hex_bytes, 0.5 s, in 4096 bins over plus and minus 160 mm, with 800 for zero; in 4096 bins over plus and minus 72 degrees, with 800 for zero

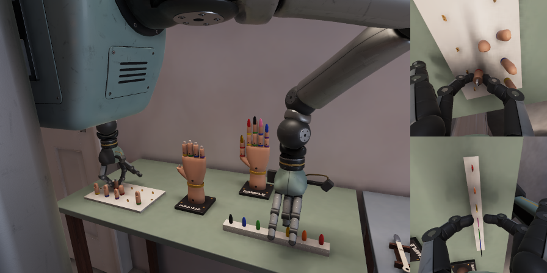R 196 405 583, -4 100 -8, -44 -9 -90, 16, tips 0 -18 129, 23 103 129, 0 16 131, -23 103 129. L -372 432 924, 0 100 0, -73 0 -68, 11, tips 0 14 144, 23 -95 135, 0 -14 146, -23 -94 136. Base. Camera 473, -1 27 96, 100 5 0

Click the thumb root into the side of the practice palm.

800800800800800800E0C8008008008008008008008008008008008008197F6738800800800FF980080280A80087D85A80080F7FD80083D82A800800800
